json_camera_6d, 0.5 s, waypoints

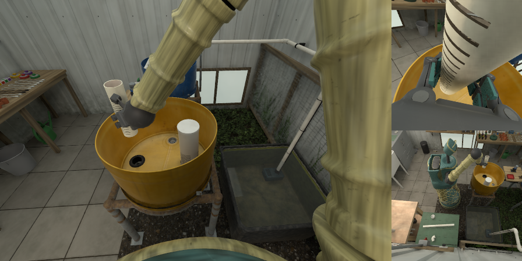R -286 -53 635, -55 -2 83, 75 -44 49, 58. Base. Head -9 41. Camera 1496, 0 -75 -66
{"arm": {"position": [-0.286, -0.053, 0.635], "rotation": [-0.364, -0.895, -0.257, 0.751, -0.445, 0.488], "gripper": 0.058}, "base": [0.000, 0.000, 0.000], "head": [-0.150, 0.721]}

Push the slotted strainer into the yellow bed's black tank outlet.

{"arm": {"position": [-0.284, -0.053, 0.634], "rotation": [-0.363, -0.896, -0.257, 0.750, -0.445, 0.489], "gripper": 0.048}, "base": [0.000, 0.000, 0.020], "head": [-0.133, 0.723]}
